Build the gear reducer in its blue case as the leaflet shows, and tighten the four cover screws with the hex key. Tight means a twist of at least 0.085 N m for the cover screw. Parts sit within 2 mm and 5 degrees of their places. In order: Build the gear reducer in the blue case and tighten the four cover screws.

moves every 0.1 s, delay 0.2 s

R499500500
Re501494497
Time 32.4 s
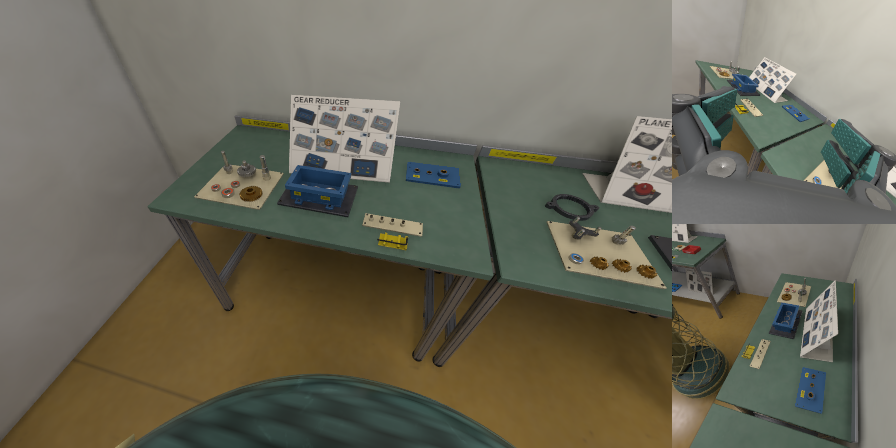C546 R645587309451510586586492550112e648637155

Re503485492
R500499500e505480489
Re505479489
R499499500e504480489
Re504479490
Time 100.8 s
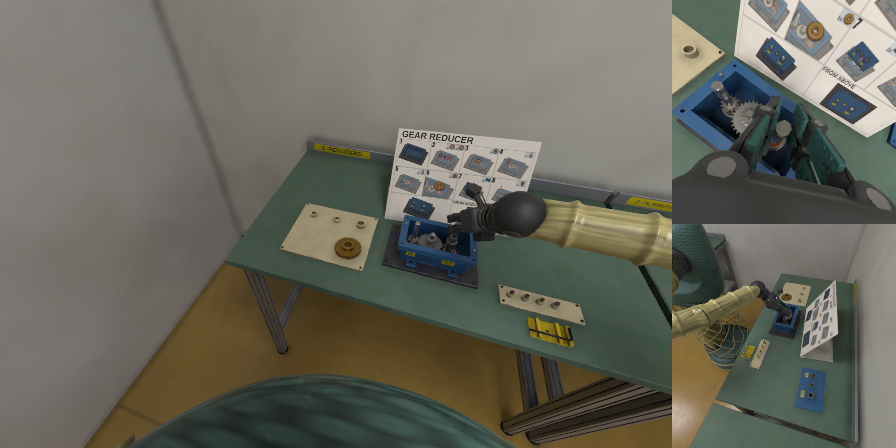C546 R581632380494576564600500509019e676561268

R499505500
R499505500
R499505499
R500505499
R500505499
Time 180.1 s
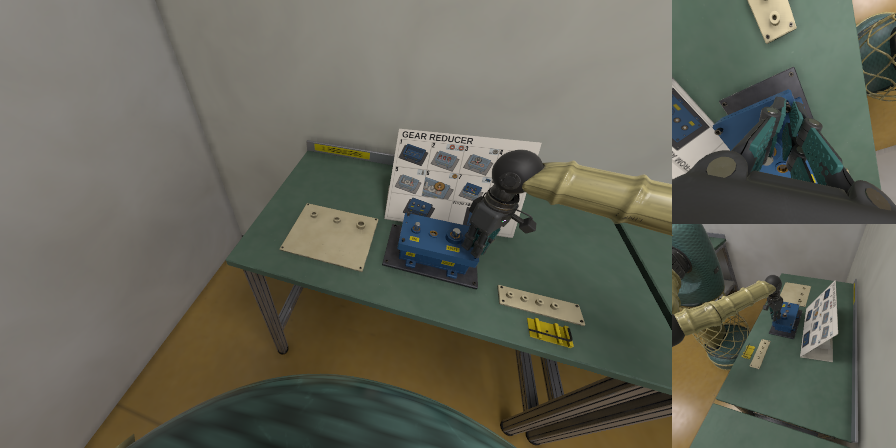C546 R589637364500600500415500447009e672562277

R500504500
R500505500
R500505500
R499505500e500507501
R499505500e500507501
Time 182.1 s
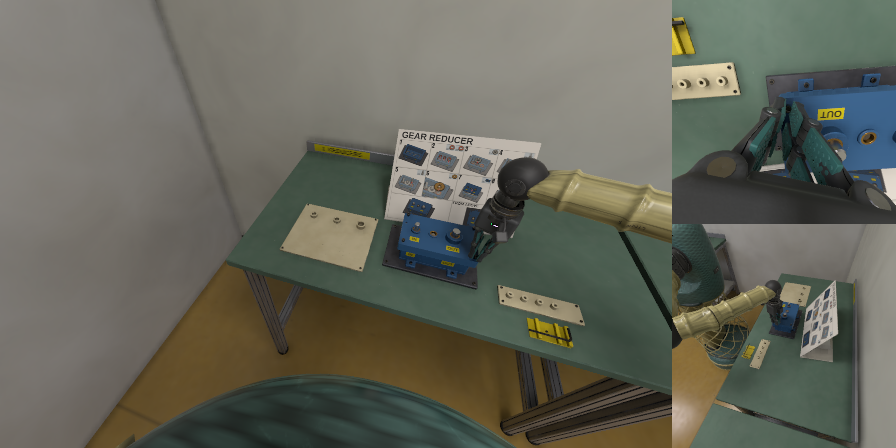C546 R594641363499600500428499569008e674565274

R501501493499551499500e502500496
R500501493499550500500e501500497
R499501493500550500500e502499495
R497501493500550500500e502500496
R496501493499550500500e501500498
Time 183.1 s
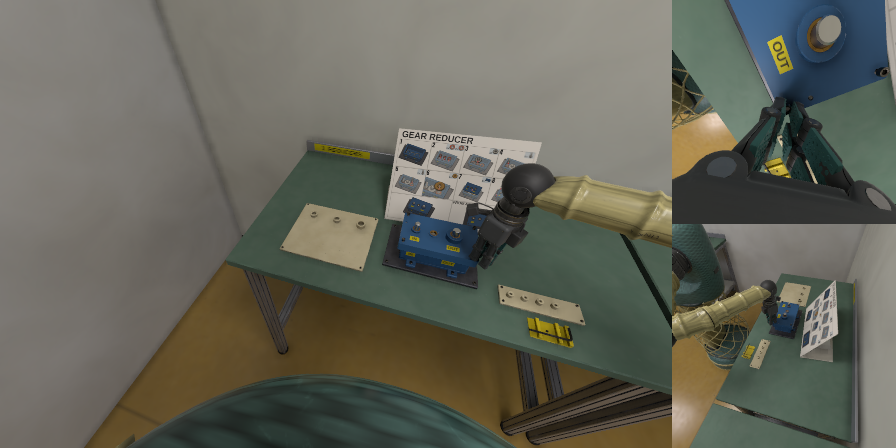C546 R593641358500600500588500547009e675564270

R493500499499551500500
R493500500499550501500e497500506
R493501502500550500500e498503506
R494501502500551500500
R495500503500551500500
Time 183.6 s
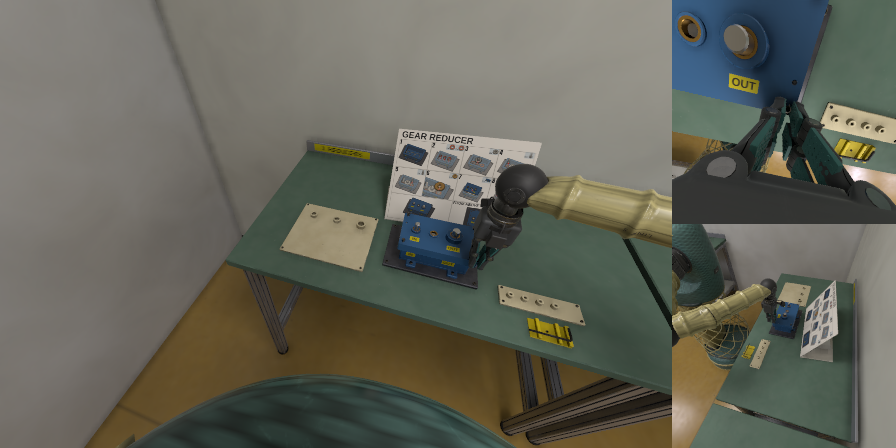C546 R590641357500600500590500457009e674563272

R496500504500550500500
R497500505500551500500e498501505
R498500505500552500500e497502506
R499500506500552500500e499501503
R500501506500553500500e498500504
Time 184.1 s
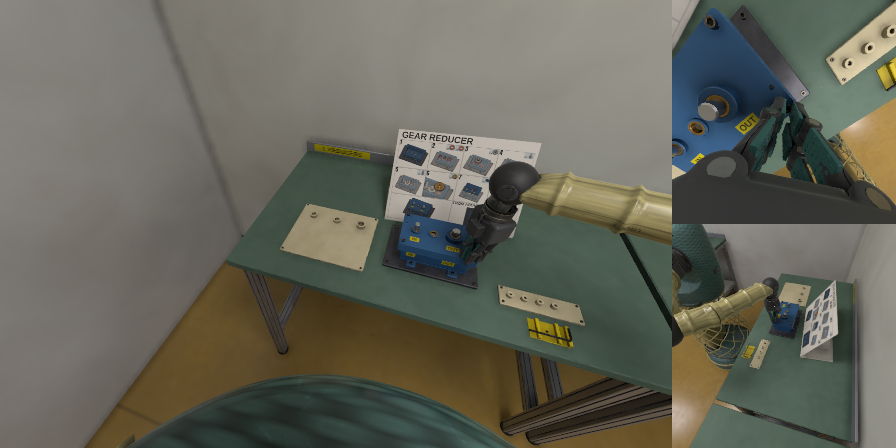C546 R588641360500600500518500402009e673563276

R501501504500542500500
R500500501501520500500
hold
R499500499500501500500
hold
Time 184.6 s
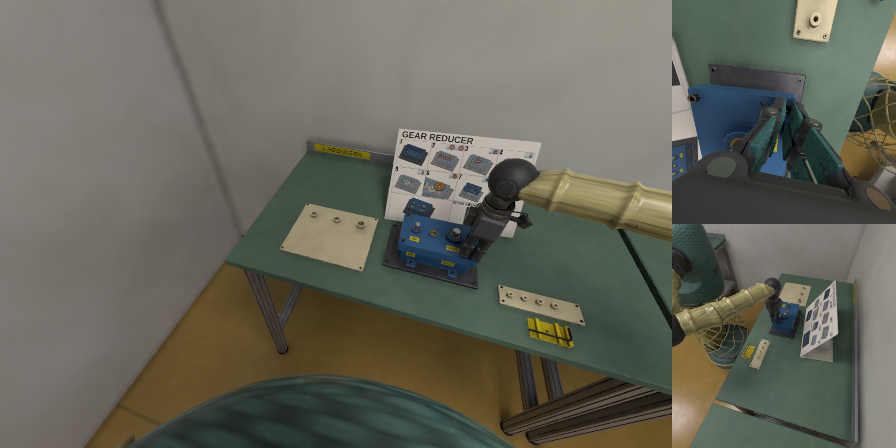C546 R588641362500600500453500411009e672563277

hold
R499500499499500500515
hold
hold
hold
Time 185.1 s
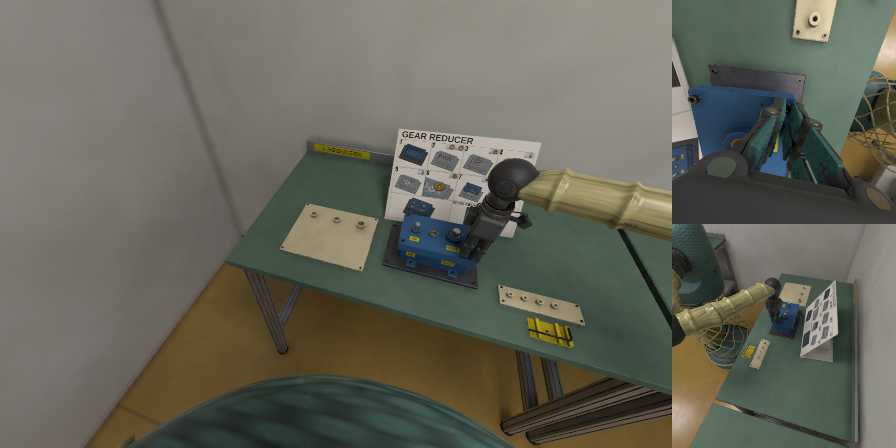C546 R588641362500600500453500412014e672563277

hold
hold
R499486500
R500473499501498500500
R506475493502487503500
R512486486503475506500
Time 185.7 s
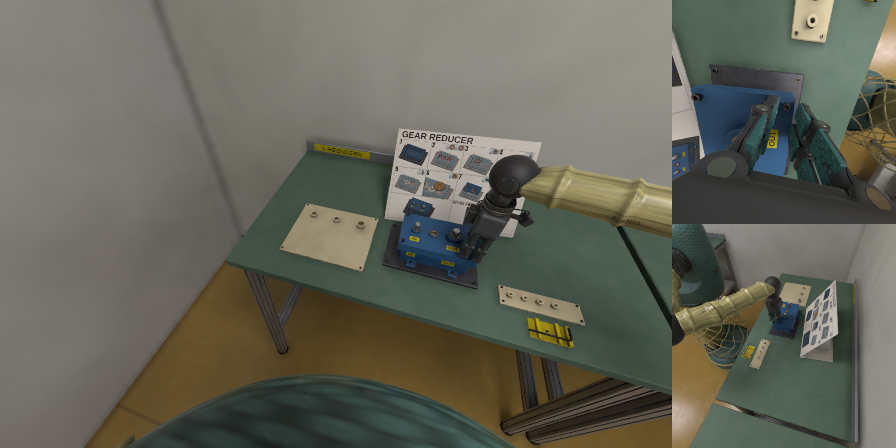C546 R588637362500600500453500412024e672562277

R516498482505465508500e517514460
R518505481506459509500e517520457
R517509482508459509500
R517510481510459508500
R517510480512460507500
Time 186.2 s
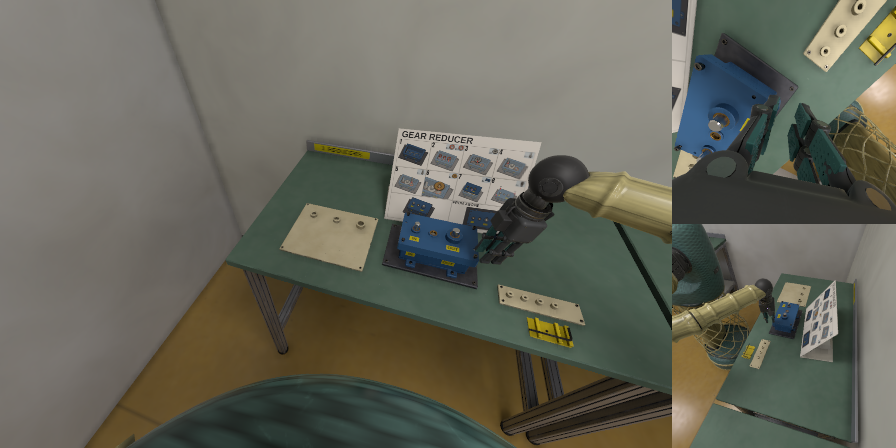C546 R595633355486599504507506400024e678565261

R517509480512461507500
R517508481513463506500
R516509482515464506500
R516509482516465506500
R516508482517465505500
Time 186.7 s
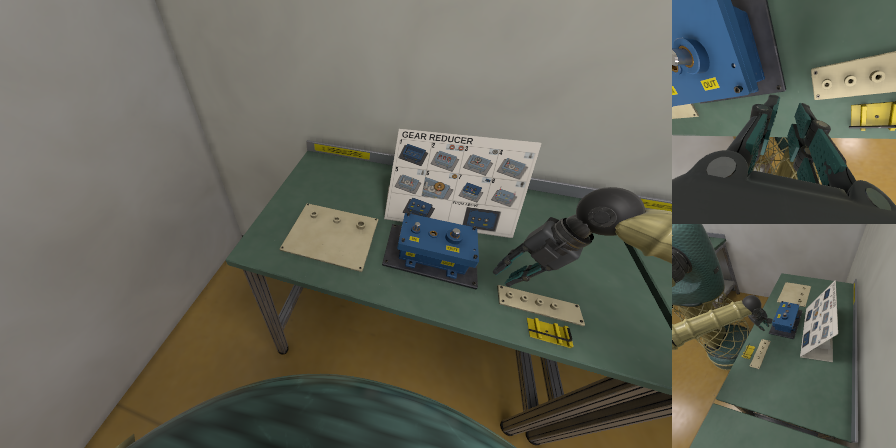C546 R605638344468594511568531434024e684571237

R516508482518466504500
R515509482519467504500
R515508483520468504500
R515508483521469503500
R516508483522470502500
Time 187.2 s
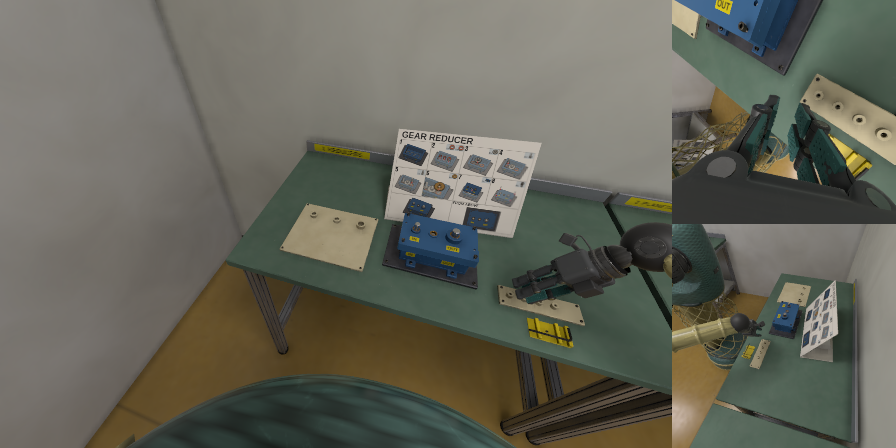C546 R613643335452586516587549499024e685575216

R516508483523471502500
R515507483523472502500
R514507483523473502500
R514508483524474501500
R515508484526474501500
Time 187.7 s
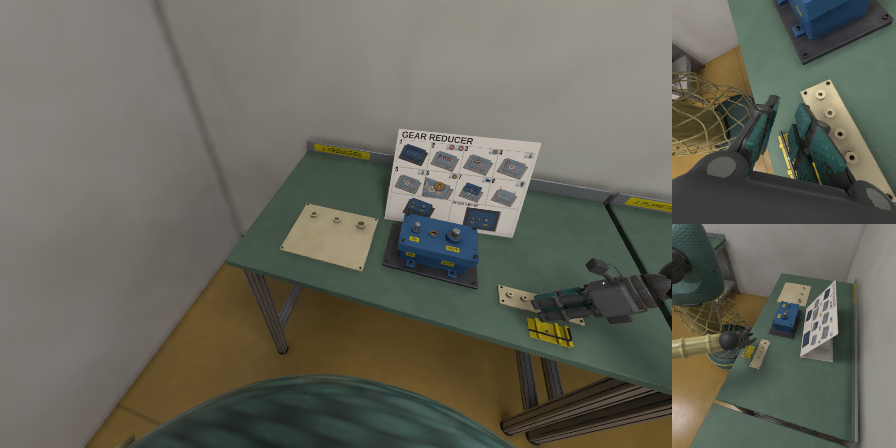C546 R622647326438576520568539562024e683577200

R513507485525476501500
R512506486522480501500
R508504489517485501500
R505502495509493500500
hold
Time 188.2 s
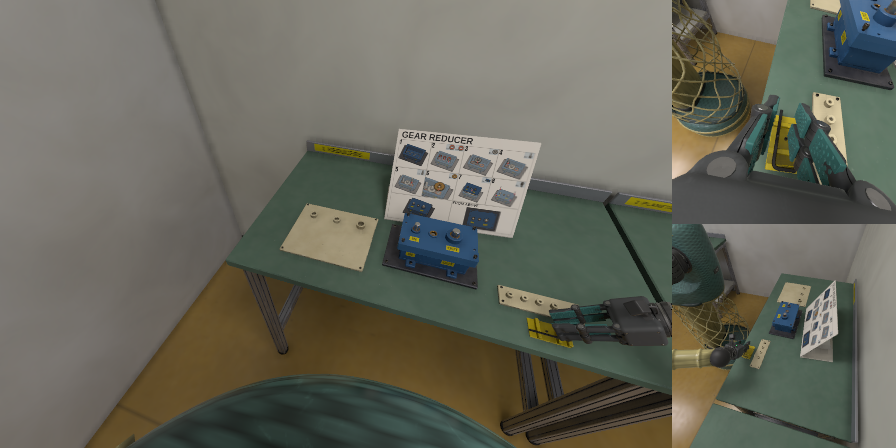C546 R629651318428565523534505594024e681578189

hold
hold
hold
R498499500
hold
hold
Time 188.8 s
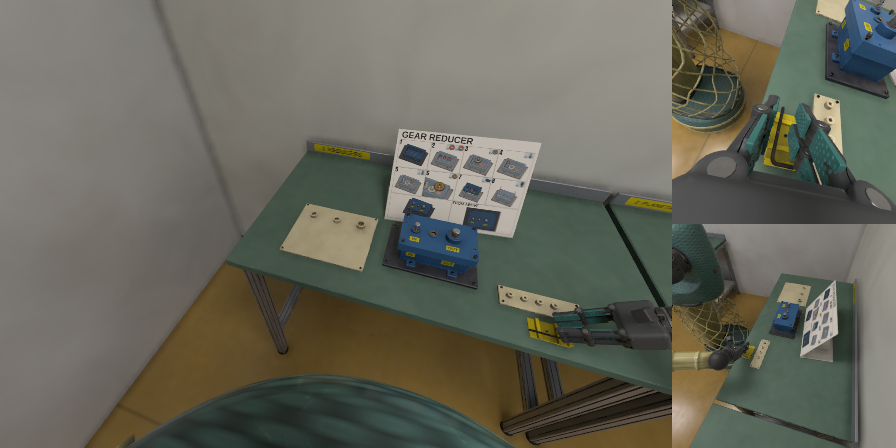C546 R630652317427564524531500595024e680578188

hold
R500507500500499500500
R500514500501498500500
R500517500
R500516500
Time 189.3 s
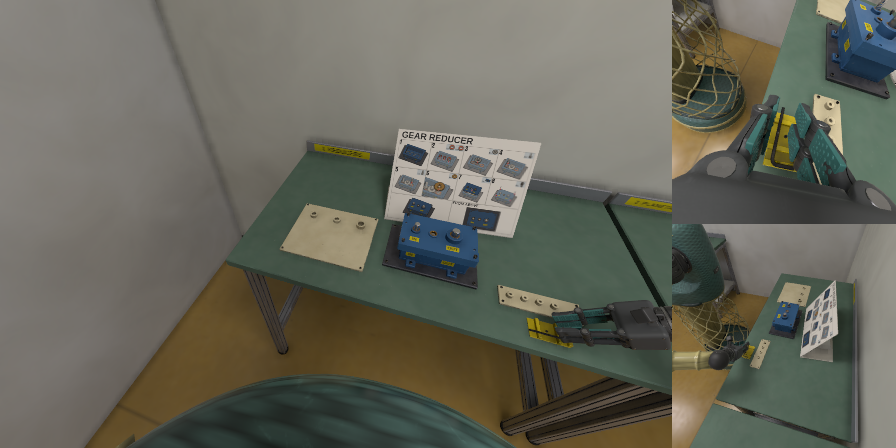C546 R630653317427564523530500595024e681578189

R500510500
hold
R499500500
hold
R499500500500500500476
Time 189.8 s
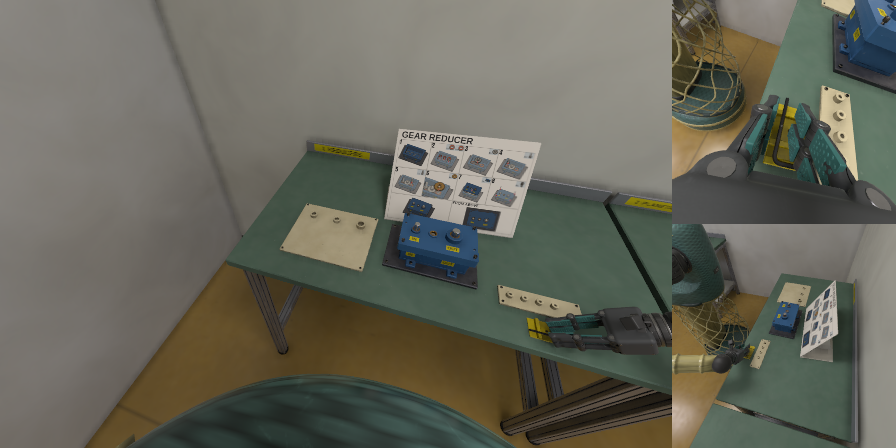C546 R630659317426564523529499596024e681578191

hold
hold
hold
hold
hold
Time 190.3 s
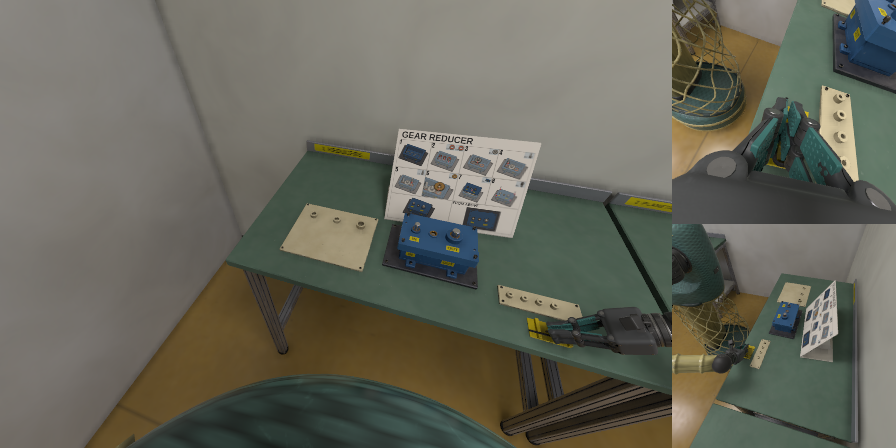C546 R630659317426564523529499596005e681578191

R499493500
R499487501498501499500
R497485508489503498500
R494486515479507498500
R492490520471510496500
R492494519466513494500
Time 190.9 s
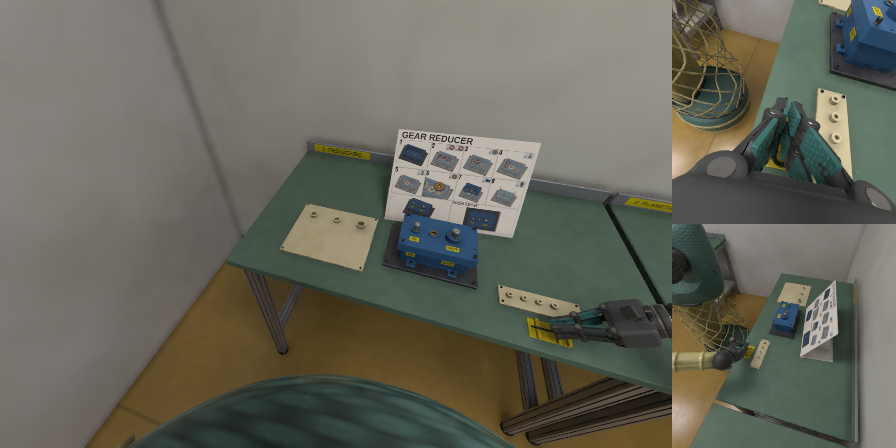C546 R629654319428567518533509594005e681578193

R492496519463516491500
R492496522462517488500
R490497524463518485500
R490496525463520481500
R490495525464521478500e494500569
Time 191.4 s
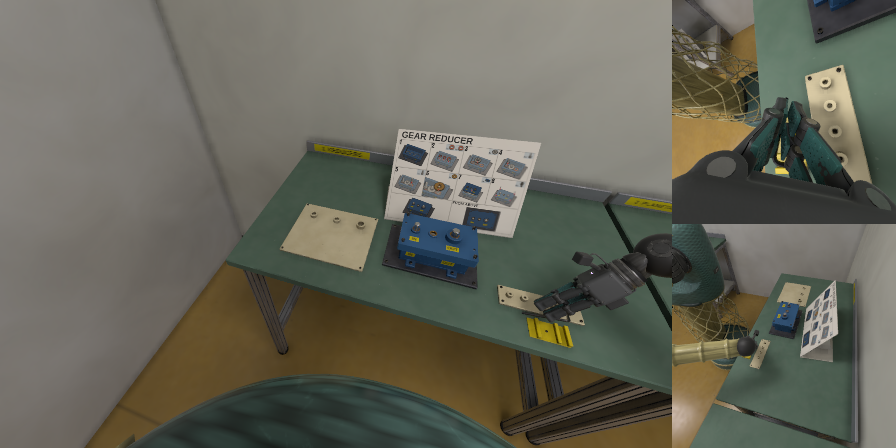C546 R626652330440579488560554559005e685576219

R490495526466521475500e489502570
R490497525467521472500
R491496524469521469500
R491497521474519469500
R492498519482514475500
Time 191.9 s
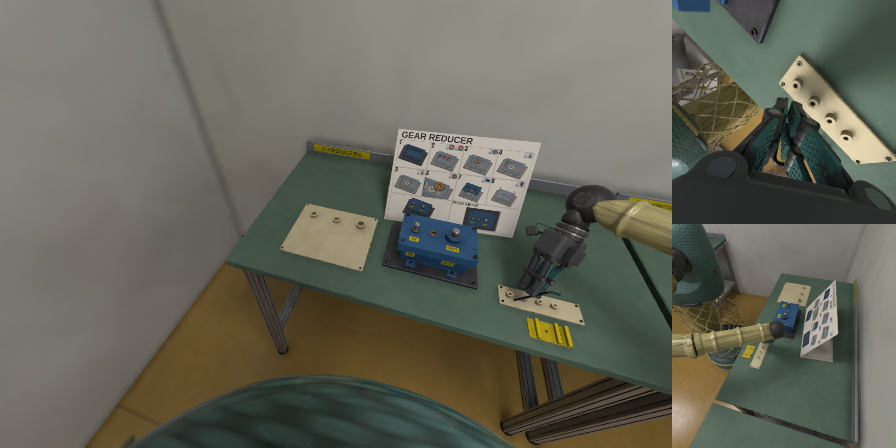C546 R621650343466582454593536495005e680572255

R494500515489509483500
R497501507495504492500
hold
hold
R499499500500500500500
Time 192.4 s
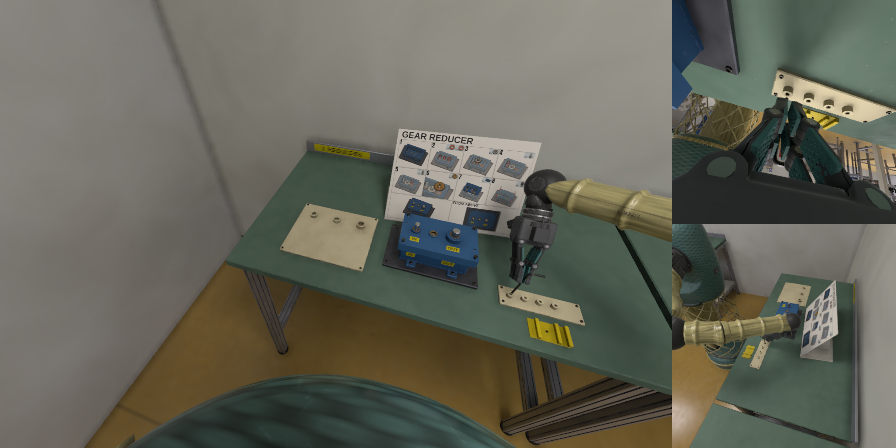C546 R618650350482577439596500472005e672567278

R498501501
R498503501
R499505500500501500500
R500505500
R500506500
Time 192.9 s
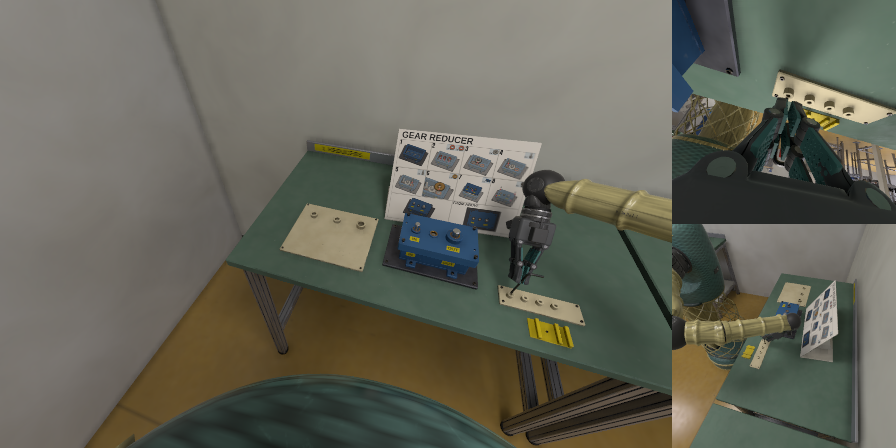C546 R618650351482577439596500472005e671567279

R499506500
R499505500
hold
hold
R499500500
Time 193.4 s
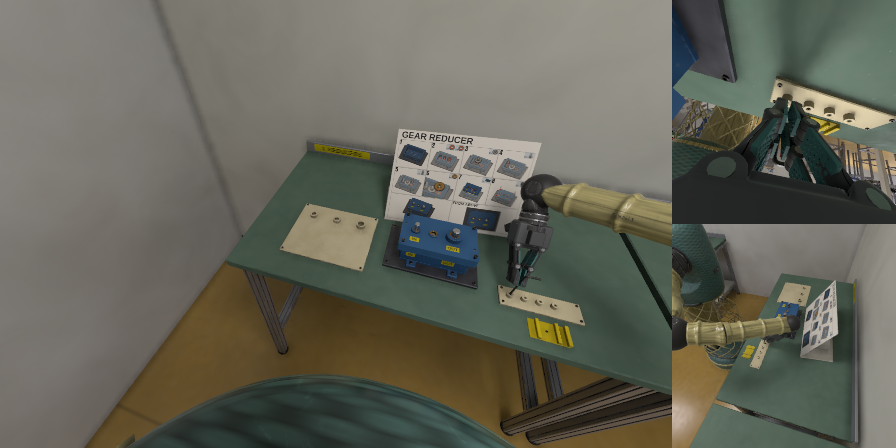C546 R618653351481577439596500471005e671568280

hold
R499500500500500500530
hold
hold
hold
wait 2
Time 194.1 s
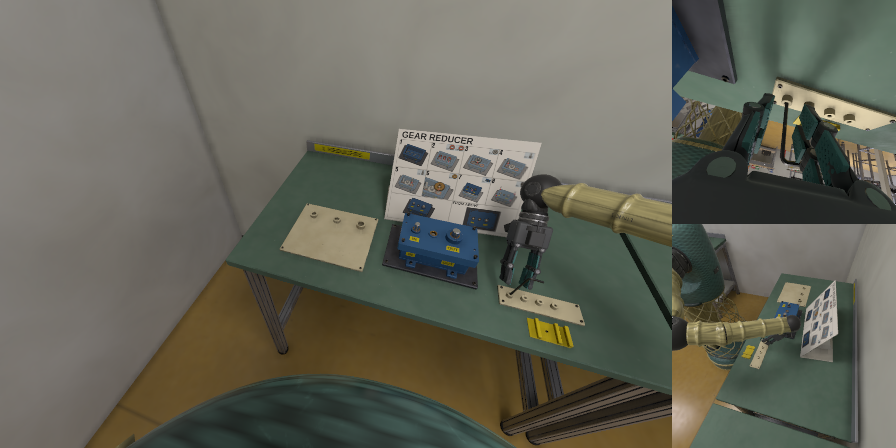C546 R618654351481577439596500471036e671568280

R502489508
R505478515501499501500
R506472516505495504500
R505473510510489507500e505495489
R504480501517480512500
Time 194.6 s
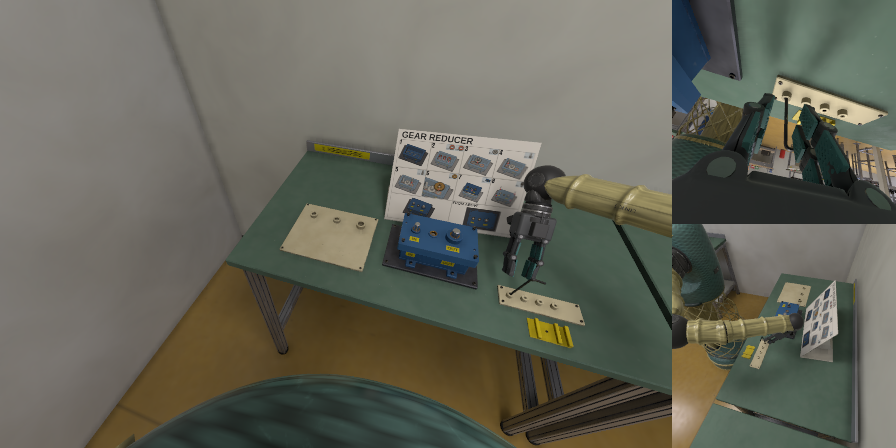C546 R619648355481578440596502472036e670567281

R503489492523473516500
R502493487527469517500
R501494484528467515500
R500494484527465511500
R501494484527464508500
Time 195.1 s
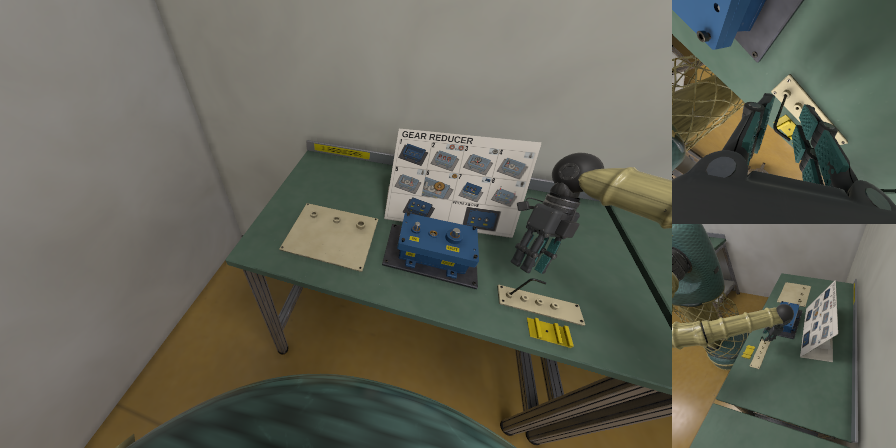C546 R621640353481592465593528523036e677566266

R501494484527464505500
R501494483526465502500
R501494486522470500500
R500496490516478499500
R500498496508488499500
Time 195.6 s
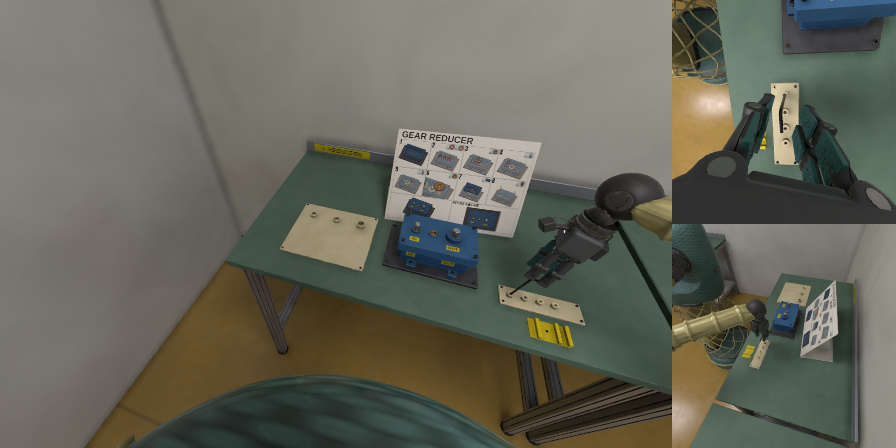C546 R622636344483599501553508584036e684568237

R500500499502496500500
R499500500
hold
R499500500500500500500
R501504501499496499500
